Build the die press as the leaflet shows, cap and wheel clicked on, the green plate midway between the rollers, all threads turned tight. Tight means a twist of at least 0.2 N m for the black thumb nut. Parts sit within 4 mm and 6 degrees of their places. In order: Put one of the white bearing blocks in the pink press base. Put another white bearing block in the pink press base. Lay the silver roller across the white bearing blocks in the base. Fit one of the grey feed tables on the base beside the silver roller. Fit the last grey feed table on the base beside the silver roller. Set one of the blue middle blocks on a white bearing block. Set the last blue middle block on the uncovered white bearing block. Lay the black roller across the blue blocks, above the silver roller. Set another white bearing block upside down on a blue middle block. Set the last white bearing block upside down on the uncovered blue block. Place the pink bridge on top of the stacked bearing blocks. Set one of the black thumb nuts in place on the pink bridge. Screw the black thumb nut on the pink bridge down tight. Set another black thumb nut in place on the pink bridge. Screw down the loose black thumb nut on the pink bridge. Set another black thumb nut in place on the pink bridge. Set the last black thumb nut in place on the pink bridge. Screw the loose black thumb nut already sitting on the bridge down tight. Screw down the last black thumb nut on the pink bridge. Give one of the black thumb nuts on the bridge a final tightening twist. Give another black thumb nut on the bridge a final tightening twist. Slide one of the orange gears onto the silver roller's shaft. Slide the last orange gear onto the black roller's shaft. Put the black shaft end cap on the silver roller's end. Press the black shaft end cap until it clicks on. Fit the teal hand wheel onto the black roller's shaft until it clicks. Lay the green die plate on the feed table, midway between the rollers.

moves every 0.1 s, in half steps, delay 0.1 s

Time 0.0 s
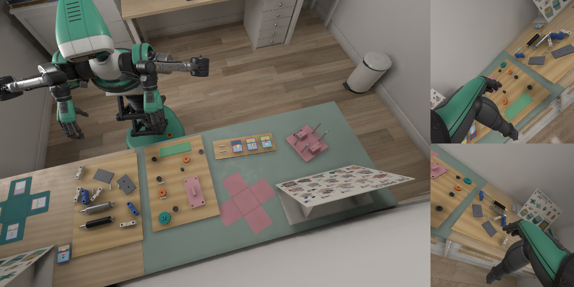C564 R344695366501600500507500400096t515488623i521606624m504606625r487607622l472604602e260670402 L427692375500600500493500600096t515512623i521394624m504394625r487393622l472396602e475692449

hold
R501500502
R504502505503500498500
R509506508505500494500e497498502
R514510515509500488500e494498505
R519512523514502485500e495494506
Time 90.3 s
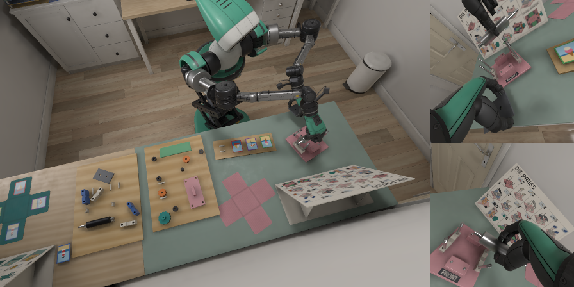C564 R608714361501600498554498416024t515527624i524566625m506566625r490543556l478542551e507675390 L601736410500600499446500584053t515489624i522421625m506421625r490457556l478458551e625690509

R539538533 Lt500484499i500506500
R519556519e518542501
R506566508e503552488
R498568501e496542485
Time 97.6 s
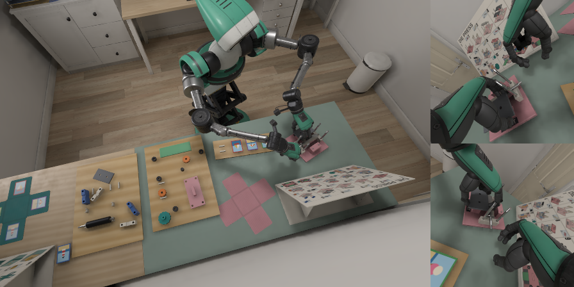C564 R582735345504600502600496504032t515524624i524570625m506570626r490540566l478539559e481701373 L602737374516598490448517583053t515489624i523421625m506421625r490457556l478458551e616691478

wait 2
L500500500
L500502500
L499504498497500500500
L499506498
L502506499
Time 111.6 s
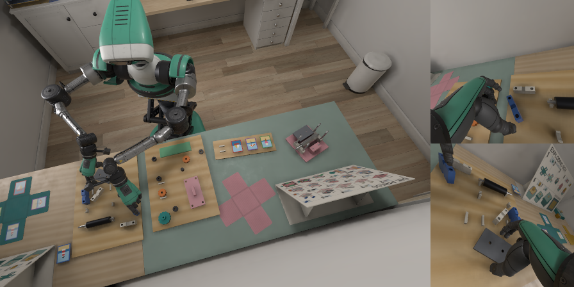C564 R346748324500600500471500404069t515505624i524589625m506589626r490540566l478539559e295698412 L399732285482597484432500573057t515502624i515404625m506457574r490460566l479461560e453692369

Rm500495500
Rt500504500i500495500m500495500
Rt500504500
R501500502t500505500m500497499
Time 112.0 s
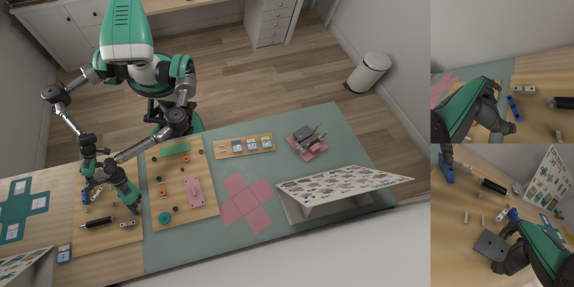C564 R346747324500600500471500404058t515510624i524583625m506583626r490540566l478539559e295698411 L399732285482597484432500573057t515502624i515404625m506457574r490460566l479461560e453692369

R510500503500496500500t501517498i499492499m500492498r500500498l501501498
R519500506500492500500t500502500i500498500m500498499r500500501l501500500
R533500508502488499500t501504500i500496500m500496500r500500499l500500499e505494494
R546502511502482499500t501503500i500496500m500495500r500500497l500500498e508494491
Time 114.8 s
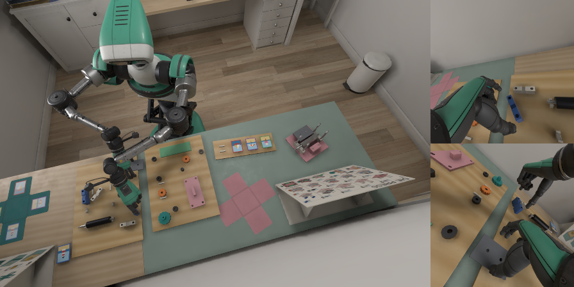C564 R386747333499600500523500403071t515502624i524588625m506588625r490541566l479539560e307697401 L399732285482597484432500573057t515502624i515404625m506457574r490460566l479461560e453692369

R533482508t500503500
R544486512
R540490510
R529494506
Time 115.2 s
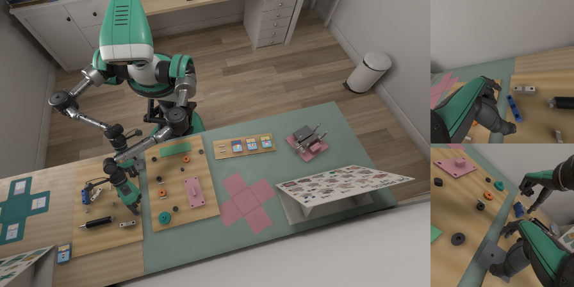C564 R392743334500600500523500403069t515504624i524588625m506588625r490541566l479539560e310696399 L399732285482597484432500573057t515502624i515404625m506457574r490460566l479461560e453692369

R515498504
hold
hold
hold
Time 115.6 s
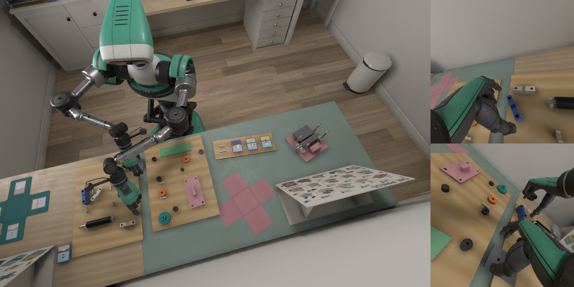C564 R396743335500600500523500403069t515505624i524588625m506588625r490541566l479539560e313696397 L399732285482597484432500573057t515502624i515404625m506457574r490460566l479461560e453692369

hold
R498510514500506500500
R496520525500512500500
R495524521500510500500e494502502
R498522511t500504500i500496500m500497500
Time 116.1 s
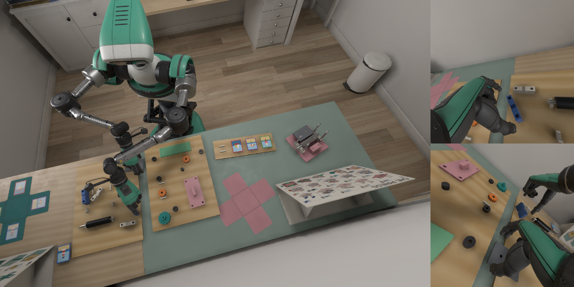C564 R396744337500600500520500402069t515505624i524588625m506588625r490541566l479539560e312697398 L399732285482597484432500573057t515502624i515404625m506457574r490460566l479461560e453692369

R501514504500502500500t500506500i500494500m500495500
R501506502t500506500
R500502500t500505500i500494500m500495500
Rt500505500i500495500m500495500
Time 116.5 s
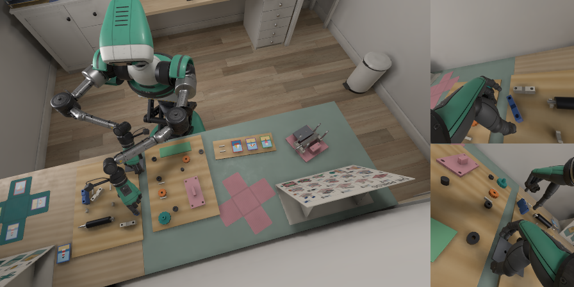C564 R395748339500600500517500401059t515510624i524583625m506584625r490541566l479539560e312697398 L399732285482597484432500573057t515502624i515404625m506457574r490460566l479461560e453692369

Rt499500500i500499500m500495500 L500500500
Rm501500500
Rt500506500i500497500m500499500l500500499
Rt501513499i500494499m500496499r500500497l500500497
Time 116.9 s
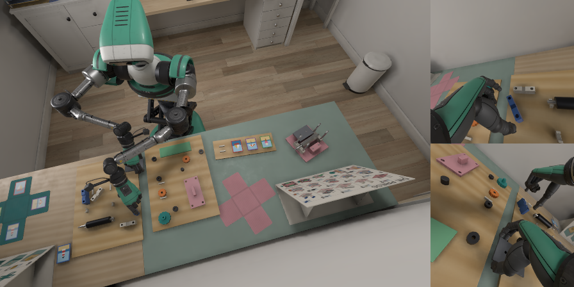C564 R395749339500600500517500401056t515510624i524581625m506581625r490541566l479539560e312698398 L399732285482597484432500573057t515502624i515404625m506457574r490460566l479461560e453692369

Rt502517499i499493500m500494499l501500497
Rt501515499m500493499r500500497
Rt501515499i499491500m500492499r500500497l501501498
Rl501500498
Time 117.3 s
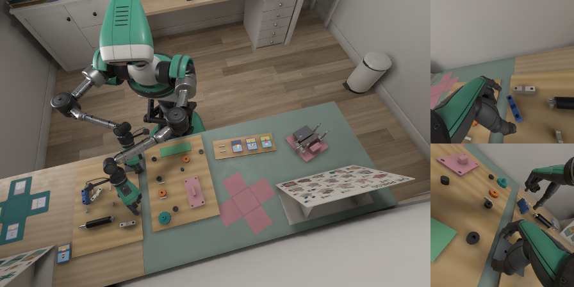C564 R395749339500600500517500401053t515513624i523581626m506581625r490541563l479539557e312698398 L399732285482597484432500573057t515502624i515404625m506457574r490460566l479461560e453692369

Rt501515498i500491499r500500497l500500498
R500492500r500500497l500500498 L498498501500498500500
R500482503 L497496500
R500462503r500501497l500501498
R498444507
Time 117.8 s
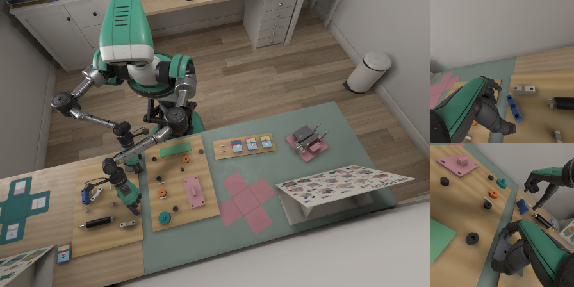C564 R395747339500600500517500401053t515512624i524580626m506581625r490541559l479540554e312697398 L398731285482597484431500573057t515502624i515404625m506457574r490460566l479461560e452692369

R491430522
R484424539r499501499l500501498e480460517
R476424558
R473430567
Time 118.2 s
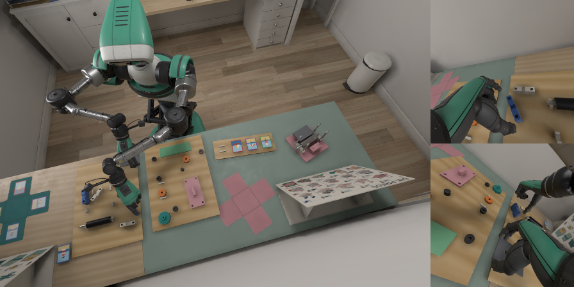C564 R393733343500600500517500401053t515512624i524580626m506581625r490542557l478541552e309691400 L398731285482597484431500573057t515502624i515404625m506457574r490460566l479461560e452692369

R477450557503500500500
R485466536
R493484518
L500500500
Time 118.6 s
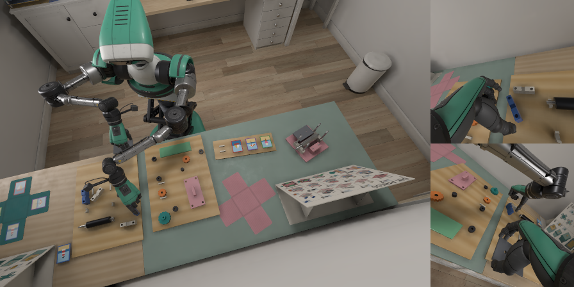C564 R388722355500600500517500401053t515512624i524580626m506581625r490542556l478542551e303686405 L398731285482597484431500573057t515502624i515404625m506457574r490460566l479461560e452692369

hold
hold
hold
L497512500
L495528496
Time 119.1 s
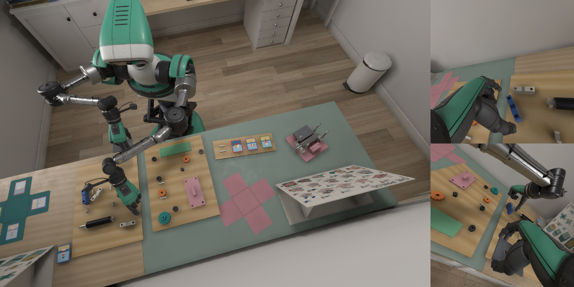C564 R388721356500600501517501401053t515512624i524580626m506581625r490542556l478542551e303686405 L398731285482597484431500573057t515502624i515404625m506457574r490460566l479461560e452692369

R498500501 L492542493498498501500
L491548492e484516499
L491538494
Rt502516498r500501499 L496522498t500497500i500504500
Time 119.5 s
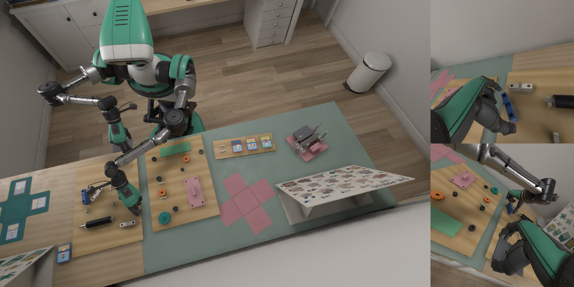C564 R388721356500600501517501401053t515512624i524580626m506581625r490542556l478542551e303686406 L396740283482597483431500572057t515502624i515404625m506457574r490460566l479461560e449695369

L500510500t500495500i500506500
L500504500i500506500
Lt500495500i500506500
L498500501t500496500i500506500
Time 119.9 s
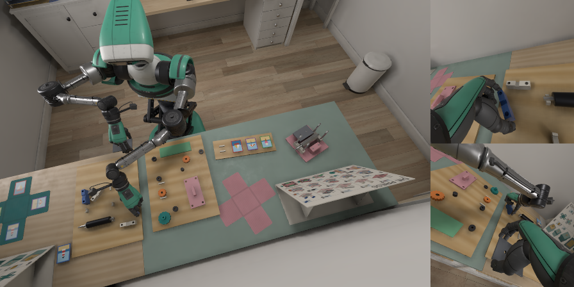C564 R388721356500600501517501401053t516512624i524580626m506580625r490543556l478542551e303686405 L396743283482597483431500572050t515498624i515410625m506457574r490460566l479461560e448697369

Lt500496500i500506500
Lt500499500i500502500
Lt500488500i500512500m500500499r500499499l500499499
Lt501477499i502523498m500500497r500500497l501500497
Lt501469497i502530496
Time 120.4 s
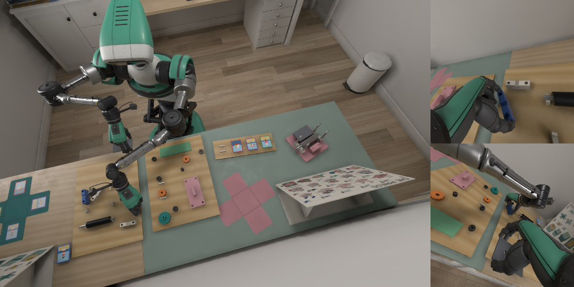C564 R388721356500600501517501401053t516512624i524580626m506580625r490543556l478542551e303686405 L396743283482597483431500572044t515495624i515415625m506457573r490460566l478461559e448697369

Lm500500497r500500497l501499497
Lt502469496i503530495m500500497r500500497l501500497
Lm500500497
R499498498 L500498500m500500497r500500497l500500498
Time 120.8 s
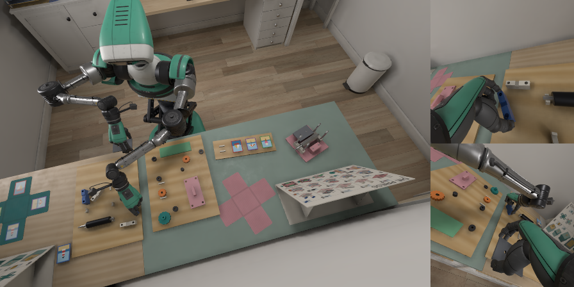C564 R388721356500600501517501401053t516512624i524580626m506580625r490543556l478542551e303686405 L396743283482597483431500572043t515494625i515416625m506457569r491460562l479461555e448697369

R492496489500502500500 L500494500
R481492477503506500500 L500484500m500500497r499500497l500500498
R465488456506512501500 L500468500
R451484437506516501500e500490503 L501454502500502500500m500500497r500499498l500499498
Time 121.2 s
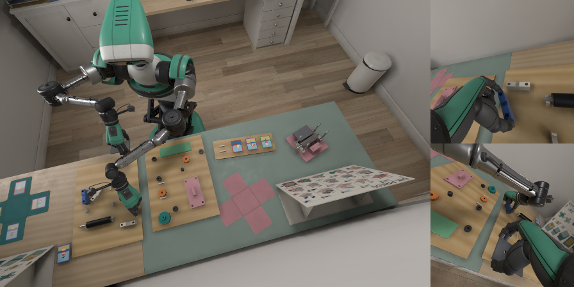C564 R385720352500600502514502401053t516512624i524580626m506580625r490543556l478542551e302686406 L396741283482597483431500572043t515494625i516415625m506456566r490460559l479461553e448696369

R441482427508518501500 L506446508500508500500
R434480422508518501500 L512444513500514500500
R436480420508518501500 L521452522500522500500t503469496m500499499r499499499l500499499
R436480420507520502500 L524460529501530502500
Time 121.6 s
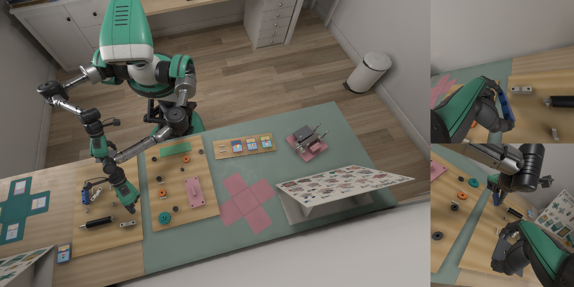C564 R372717336500600509501509400053t516512624i524580626m506580625r490543556l478542551e303685405 L397730285481597484437500577043t515494625i516415625m506456564r491459557l479459552e452692369

R436480420507520502500 L528466534501534502500e582484507
R436480420507520502500 L531468535502536499500i501530495m500499499r500498499l500499500
R436480420507520502500 L529468536502538499500
R436480420507518502500 L529470536501536502500
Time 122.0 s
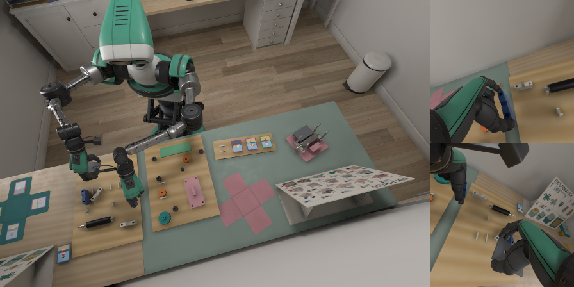C564 R358713319501599516486516402053t516512624i524580626m506580625r490543556l478542551e309683402 L403722292478597490458500591044t516494625i515415625m506455563r490458556l478458551e469689371

R438480424507518502500 L528468534501536502500
R446480430506516501500 L528470534500536500500
R459484448504512502500 L529470536500536500500
R472488466501508502500 L529468536501536502500
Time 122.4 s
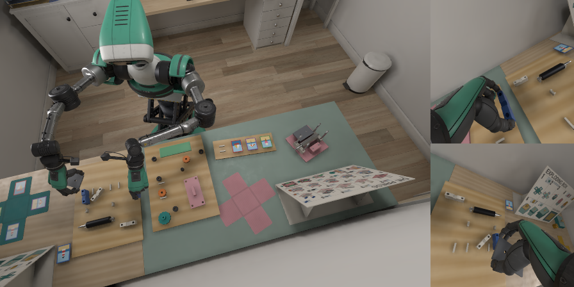C564 R345709304503597522474522406053t516512624i524580626m506580625r490543556l478542551e324681395 L409716300476597496484501599044t516494625i514416625m506455562r490457556l478458551e484689375

R487492482500506503500 L529468536503536500500
L529468536503536500500e543494525
L526470535500534500500t501469496i504530495
L524470532500532500500
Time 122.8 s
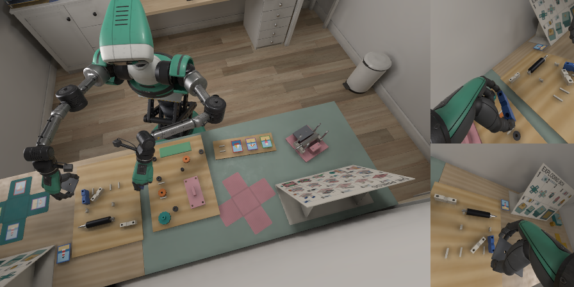C564 R343708301503597523471523407053t516512624i524580626m506580625r490543556l478542551e334679393 L416710308475597503511500599044t516494625i514416625m506455562r490457556l478458551e494688380

L518478524503524500500
L514486515503516500500
L506494508500508500500
hold
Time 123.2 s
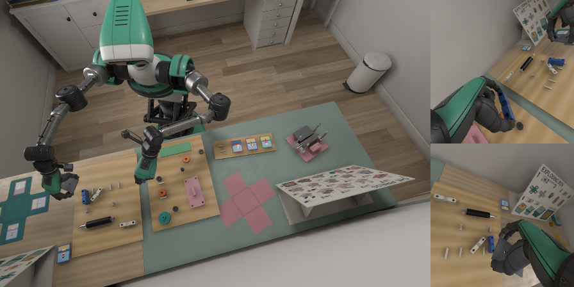C564 R343708301502597523471522407053t516512624i524580626m506580625r490543556l478542551e333679393 L419706313476597507527499596044t516494625i515415625m506455562r490457556l478458551e499689383

L500498500
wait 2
Lt500469496
B500503503
Rt500516498 B500510510
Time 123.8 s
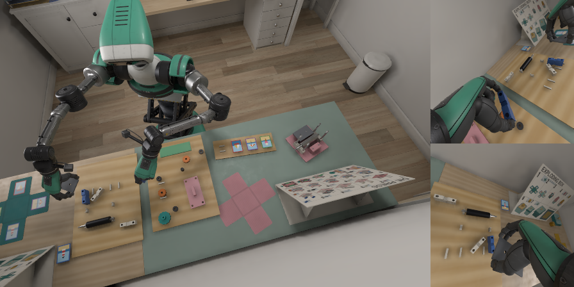C564 R343708300502597523471522407053t516512624i524580626m506580625r490543556l478542551e333679393 L419706313476597507527500596044t515494625i515415625m506455562r490457556l478458551e499689383

B500518518
B499526526
B499533534
B498539541
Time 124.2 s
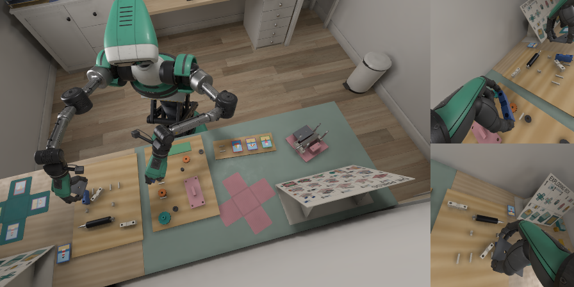C564 R353708297502597523474522406053t515512624i524580626m506581625r490543556l478542551e344679388 L429705313476597506523500597044t514494625i515415625m506455562r490457556l478458551e510689387

B498544547
Lt503469496 B497550552
B497555556
B496559560
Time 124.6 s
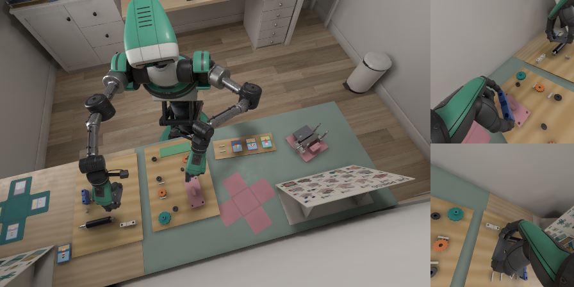C564 R394708290499597523487522403053t515512624i524580626m506581625r490543556l478542551e375679378 L467706315475597503510500599044t514494625i515415625m506455562r490457556l478458551e539689400

B496561564
B496563567
B496564568
B495565567
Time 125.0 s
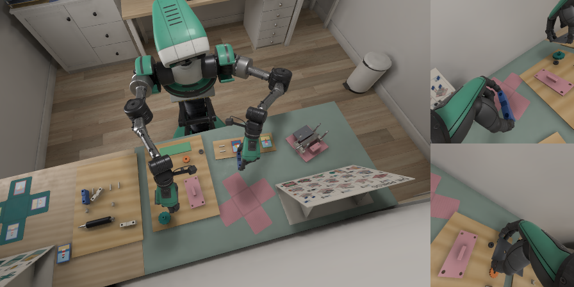C564 R462709290494597522507522403053t515512624i524580626m506581625r490543556l478542551e419679372 L528706330475597498489499599044t514494625i515415625m506455562r490457556l478458551e577689425

B495564566
B496562565
B497559562
B497556558
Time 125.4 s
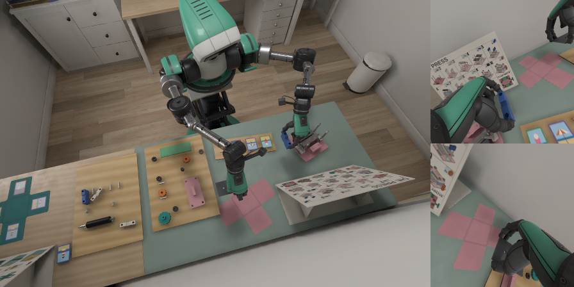C564 R525708303489597520526522406053t515512624i524580626m506581625r490543556l478542551e466679375 L581706355476597493470500595044t514494625i515415625m506455562r490457556l478458551e610689458

B497552554
B497547549
B498541542
R494498499 Lt504469496 B499534535
